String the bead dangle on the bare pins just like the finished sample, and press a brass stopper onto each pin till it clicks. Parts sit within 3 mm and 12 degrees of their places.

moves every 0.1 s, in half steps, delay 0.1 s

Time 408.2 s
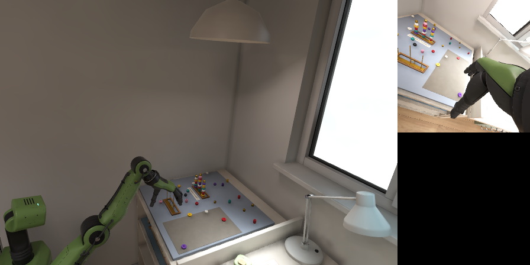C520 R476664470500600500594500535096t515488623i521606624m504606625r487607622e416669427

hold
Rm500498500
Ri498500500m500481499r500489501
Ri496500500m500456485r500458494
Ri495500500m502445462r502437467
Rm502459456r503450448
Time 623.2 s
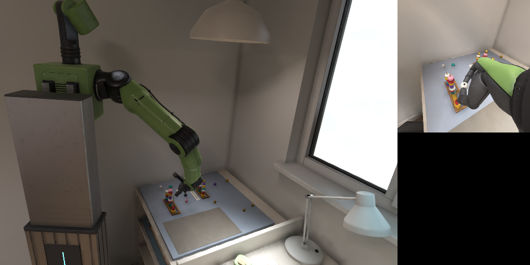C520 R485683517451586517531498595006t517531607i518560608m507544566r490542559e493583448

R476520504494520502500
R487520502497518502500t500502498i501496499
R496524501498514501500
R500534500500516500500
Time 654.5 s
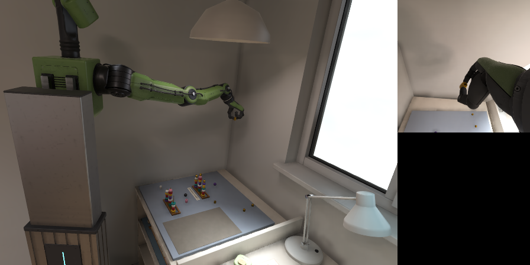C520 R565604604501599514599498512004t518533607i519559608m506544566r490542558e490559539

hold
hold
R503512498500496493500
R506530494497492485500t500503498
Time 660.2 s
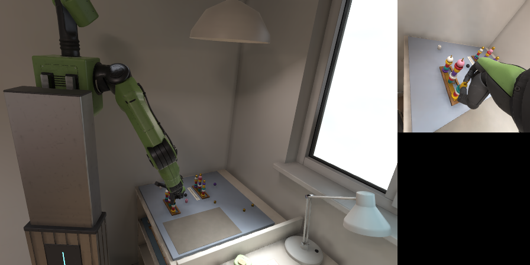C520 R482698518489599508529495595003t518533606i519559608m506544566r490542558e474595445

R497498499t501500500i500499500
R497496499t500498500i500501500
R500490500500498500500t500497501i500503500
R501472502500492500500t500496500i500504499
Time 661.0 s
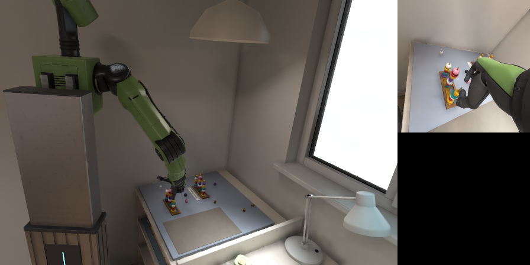C520 R483688520490599507519495598014t517526606i517567607m506543570r490541561e482588444

R563484571500510486500
R572498582502522484500
R573498583502526484500m500500501r500500501
R574496581503530486500
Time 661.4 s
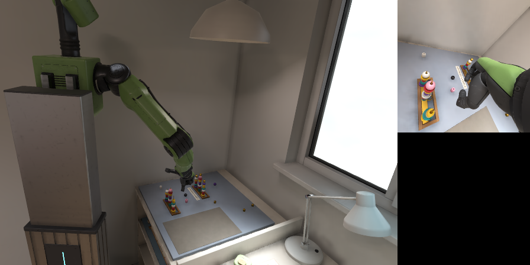C520 R497684534500600508526493596015t517526607i517568608m506544574r490540565e488587452

R573492583503532486500
R573488583501534487500
R573484583502536489500
R571480580502538492500
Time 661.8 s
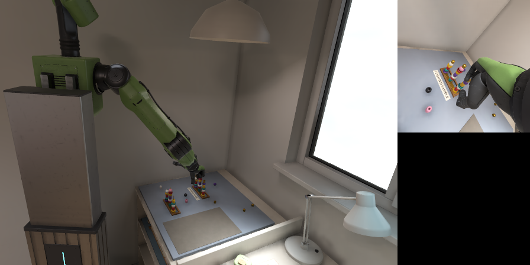C520 R512682550511599508547488587015t517526607i517568608m506544574r490540566e487594464

R567476578503538493500
R561470572502538496500
R558466567502538499500
R553464563502538499500
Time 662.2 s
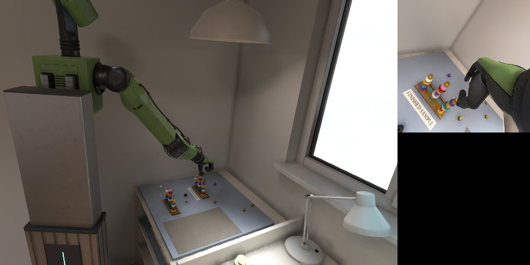C520 R525678565516599505569485571015t517526607i517568608m506544574r490540566e484600479

R548462560501538502500
R543458556501538504500
R538456552502538506500
R532454548501536509500
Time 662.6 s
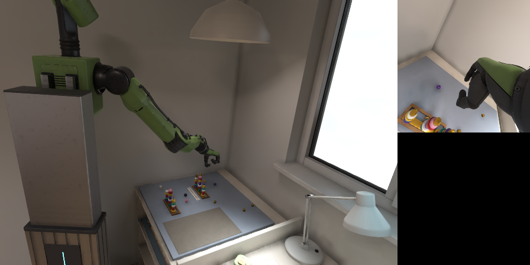C520 R534670578515599502586486549015t517526607i517568608m506544574r490540566e483601496

R526454545501536509500
R520450544502534511500
R515452540502532513500
R509460530502526511500
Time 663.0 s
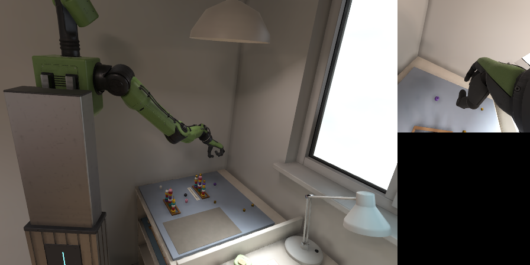C520 R539661587507600500596493526015t517526607i517568608m506544574r490540566e481598513

R503472519501518509500
R500484507
hold
hold
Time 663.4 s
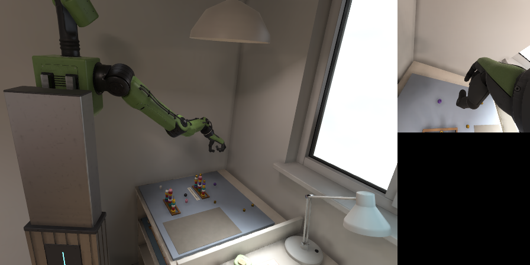C520 R540656591502600500599498515015t517526607i517568608m506544574r490540566e480593522

hold
R500500500
R500506500
R500516500e500514500
R500526500e500528500
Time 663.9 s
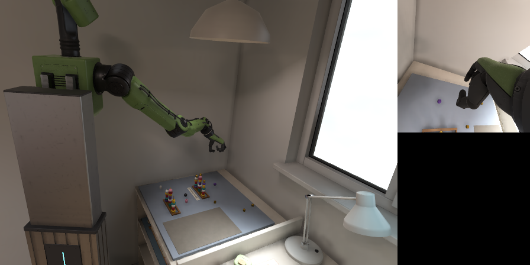C520 R540656591503600500599497515015t517526607i517568608m506544574r490540566e480593522

R500538500e500540500
R500546500e498542501
R498554501e497544502
R498552501e497546502
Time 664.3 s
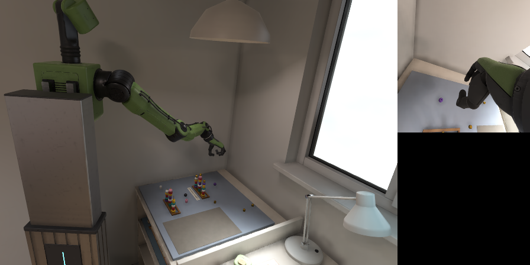C520 R540664591502600500599498515015t517526607i517568608m506544574r490540566e480600522

R498550501e498546501
R500544500e500546500
R500544500e500544500
R500544500e500544500
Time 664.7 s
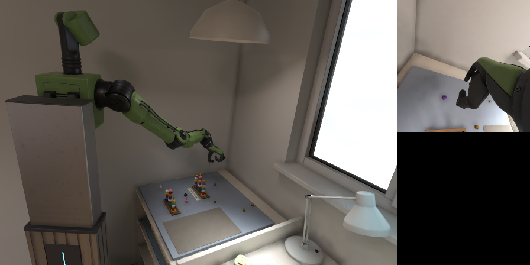C520 R540674591502600500599498516015t517526607i517568608m506544574r490540566e480610522

R500546500e500544500
R498544501e500544500
R500544500e500544500
R500546500e500544500
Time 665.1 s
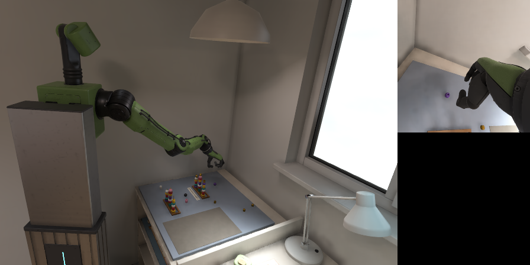C520 R540684591502600500599498515015t517526607i517568608m506544574r490540566e480620522

R500546500e500546500
R498546501e500546500
R498546501e500546500
R500548500e500546500
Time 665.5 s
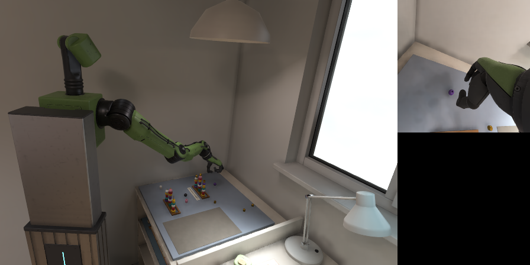C520 R540694591502600501599498515015t517526607i517568608m506544574r490540566e480630522

R500548500e500546500
R500544500e500546500
R498536501e502544499
R500528500e503538498
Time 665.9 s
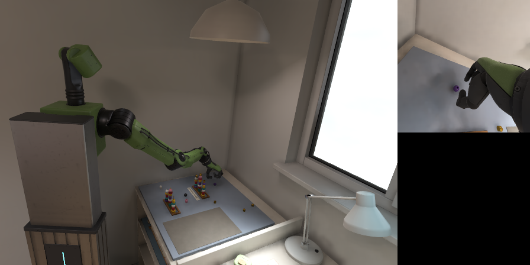C520 R540703591502600500599498515015t517526607i517568608m506544574r490540566e480639522

R500516500e502524499
hold
hold
hold
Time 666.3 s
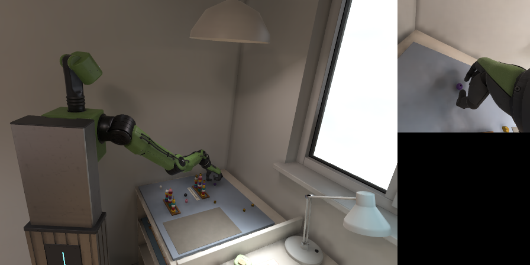C520 R540707591503600500599497515015t517526607i517568608m506544574r490540566e480645522

hold
hold
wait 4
R506508501500498500500
R511516502500494500500
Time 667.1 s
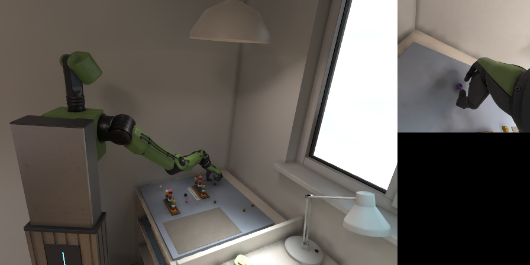C520 R540707591503600500599497515015t517526607i517568608m506544574r490540566e480645522

R514524503500490500500
R514528503500488500500
R508528502502490499500
R504524499502490499500
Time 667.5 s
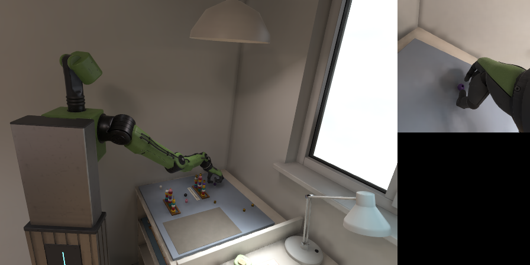C520 R543712591502600500598498521015t517526607i517568608m506544574r490540566e480643525

R502516499
R500508500500496500500
hold
hold
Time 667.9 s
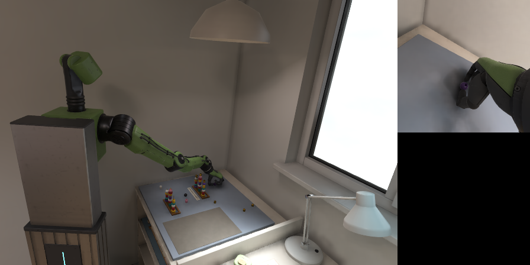C520 R543715592503600501596497526015t517526607i517568608m506544574r490540566e479643526

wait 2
Rt500505500i500495500
hold
Ri501495500
Ri501495500
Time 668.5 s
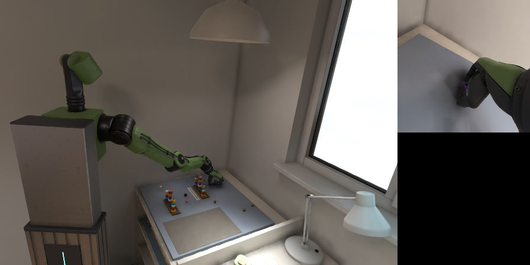C520 R543716592503600501596497526010t517530607i518564608m506544574r490540566e479643526

Ri501495500
Rt501498499i500499499
Rt501501498i500499498m500500499r500500499
Rm500500497r500500497
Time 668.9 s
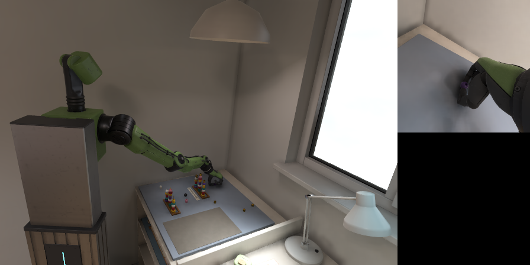C520 R543716592503600501596497526008t517530607i518561608m506544574r490540566e479643526

R500494500500502500500t500503499i500497499
R500484500500506500500m500500497r500500497
R501476497500510500500m500500497r500500497
R499472498500510500500m500500497
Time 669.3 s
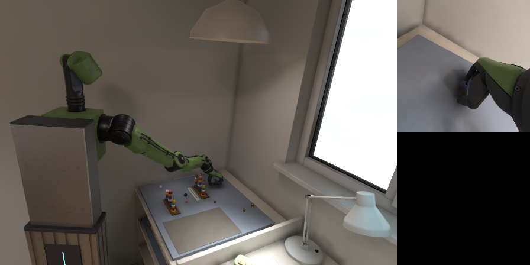C520 R543714592503600501597497525006t518531606i518561607m507544571r490540563e479643526

R499478498500508500500m500500497r500501498
hold
R500498500
hold
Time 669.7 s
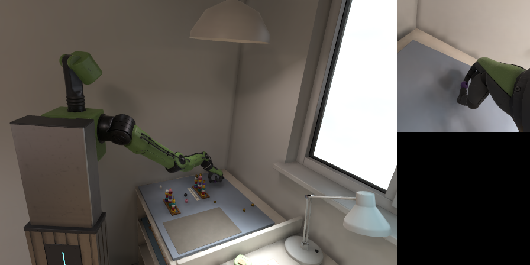C520 R543710591503600501598497519006t518531606i518561607m507544567r490541560e480643524

hold
R498496501
R498482501e500484500
R500464500e500466500
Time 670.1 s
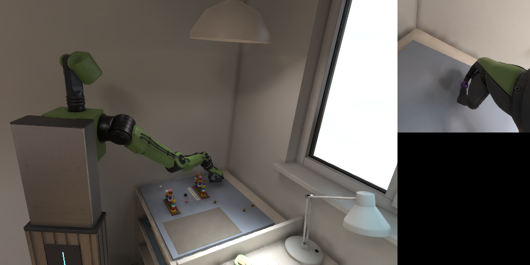C520 R543710591503600501598497519006t518531606i518561607m507544567r490541560e480643524

R499450498e502454499
R498448497e501454497
R499450498e502454499
R500460500e499454503
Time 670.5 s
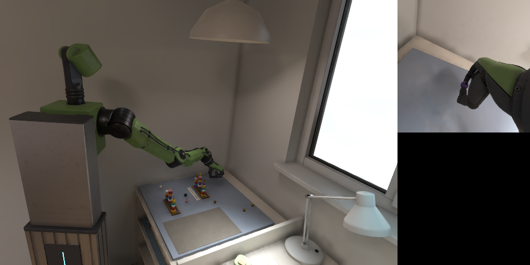C520 R543701591503600501598497519006t518531606i518561607m507544567r490541560e480635524

R500478500e498470504
hold
hold
hold
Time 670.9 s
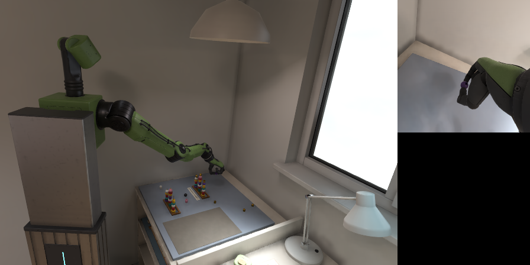C520 R543696591503600501598497519006t518531606i518561607m507544567r490541560e480628524

hold
R498496501
R492486503499498498500
R485478506495492496500
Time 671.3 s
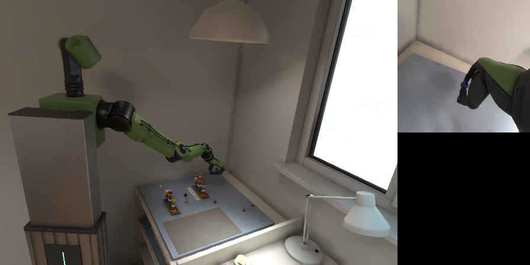C520 R543695591503600501598497519006t518531606i518561607m507544567r490541560e480628524

R468476507496484493500
R450480505496476491500
R433486502498468489500
R421490498499466491500
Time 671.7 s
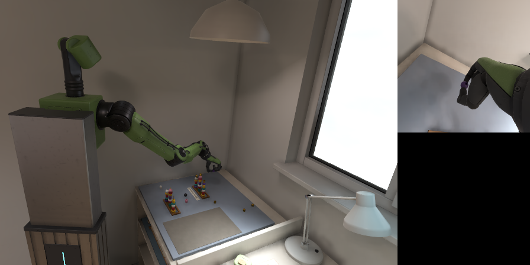C520 R537691593507600499595493529006t518531606i518561607m507544567r490541560e481632518

R411494493500464493500
R403496486498464494500
R396494478499464496500
R392494472499464498500
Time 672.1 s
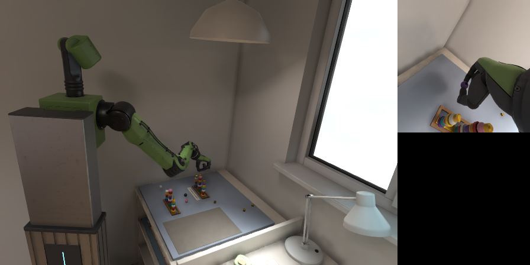C520 R520689590514599500584488553006t518531606i518561607m507544567r490541560e480638504

R390492463499466498500
R392490457498468501500
R393488452498470501500
R396486450498472504500
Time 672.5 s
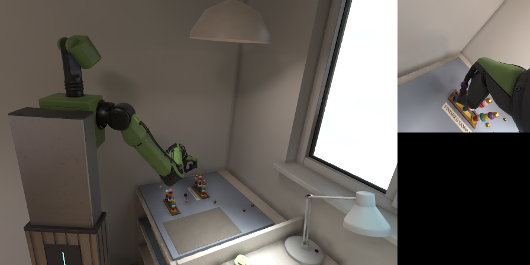C520 R498687583515599503569487572006t518531606i518561607m507544567r490541560e479641489

R400482445498474504500
R402478441499474506500t499501500i501496499m500500499r500501499
R404474437499474506500
R409472436499476506500
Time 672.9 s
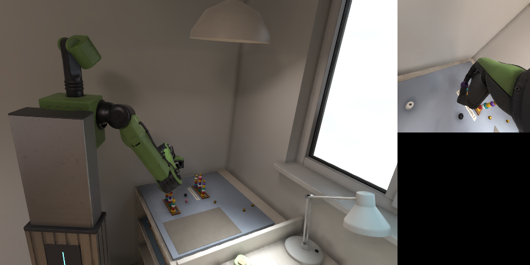C520 R478683571513599505554489584006t518531606i518561608m507544567r490542559e478642476

R413468436500478507500
R420468436500480507500
R438472448499484506500
R457480464501490504500
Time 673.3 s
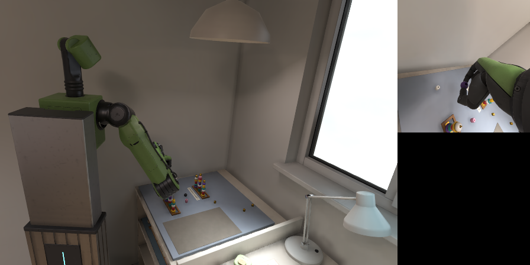C520 R460676558508599507540491591006t517531607i518560608m507544566r490542559e477640464

R476492482499494503500
R491500494
hold
hold
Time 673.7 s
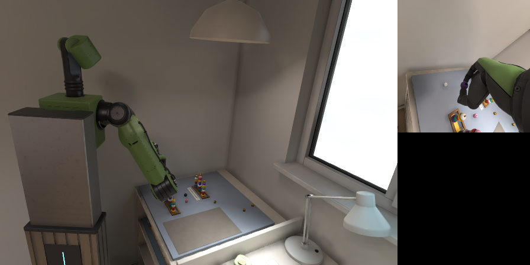C520 R454673553506600507535491593006t517531607i518560608m507544566r490542559e475640460

hold
hold
B500500492
B500500477
B500500459
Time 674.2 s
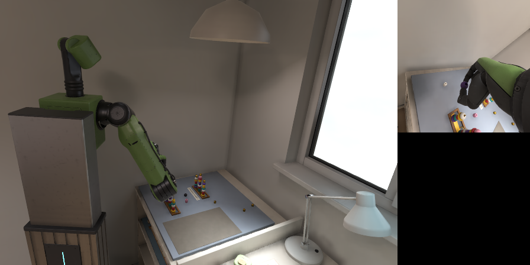C520 R455673552506600507536492593006t517531607i518560608m507544566r490542559e475640460

R500500497 B500500444
R502498496 B500500434
B500500428
B500500428
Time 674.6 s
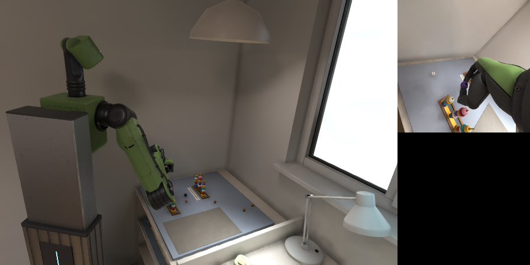C520 R469673539507600506551491586006t517531607i518560608m507544566r490542559e473639447

R500500500 B500500431
B500500439
B500500451
R499500502 B500500466
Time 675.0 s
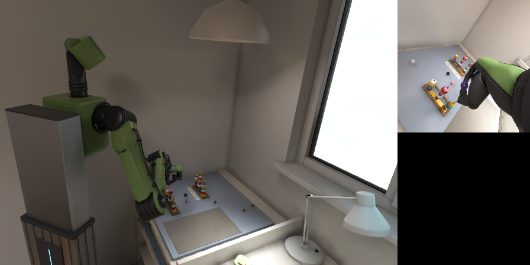C520 R481673522508600505566491574006t517531607i518560608m507544566r490542559e467639429

B500500483
R500500504
hold
hold
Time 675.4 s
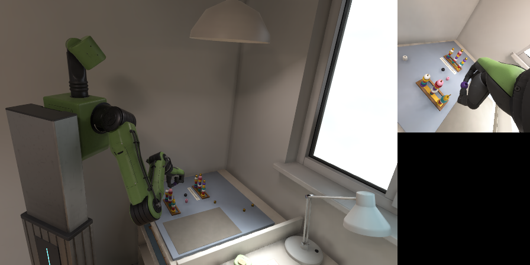C520 R483673517508600504570491571006t517531607i518560608m507544566r490542559e464639424

hold
R500518500498502503500
R499536502498506506500
R498542503497506508500
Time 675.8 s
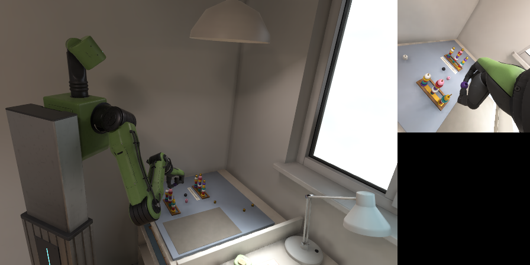C520 R483676518507600503570493571006t517531607i518560608m507544566r490542559e463640425

R498536503497504508500
R496526502
R497516501499502502500
R498506499499502502500
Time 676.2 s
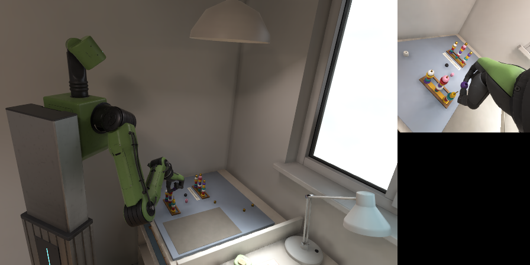C520 R482682518502600502572497569006t517531607i518560608m507544566r490542559e458644426

hold
R500500500
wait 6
R501500498
hold
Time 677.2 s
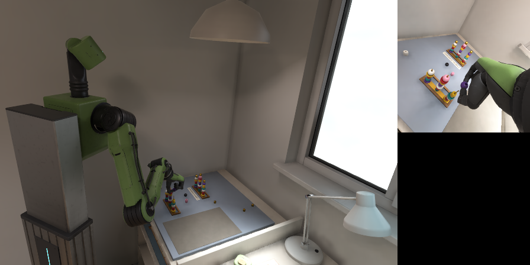C520 R482683518502600502573498568006t517531607i518560608m507544566r490542559e458644427

hold
hold
R499512497
R500524493502498501500
R499528494502496501500
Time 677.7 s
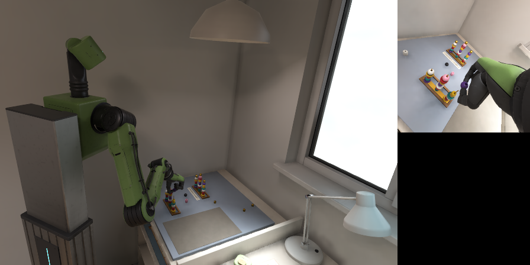C520 R482684518502600501573498568006t517531607i518560608m507544566r490542559e458644426

R499522497500496500500
R500522500500496500500
R500524500500496500500
R500528500500494500500
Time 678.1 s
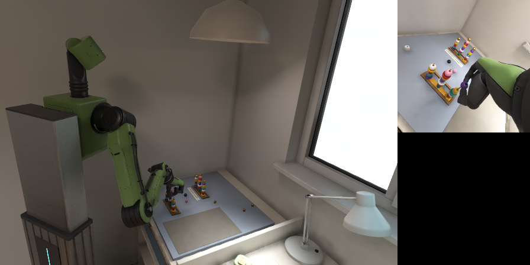C520 R482689517501600502571498570006t517531607i518560608m507544566r490542559e456643424

R500530500500494500500
R500520500
hold
hold
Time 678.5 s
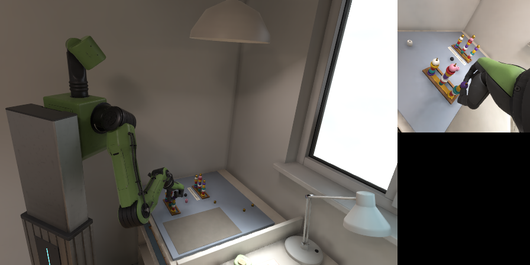C520 R482694517501600502569498573006t517531607i519560608m507544566r490542559e454644424

Rt501501499i500497498
Rt500501500i500499500
R499496502t500499500i500501500
R499490502500502500500t499498500i500502500
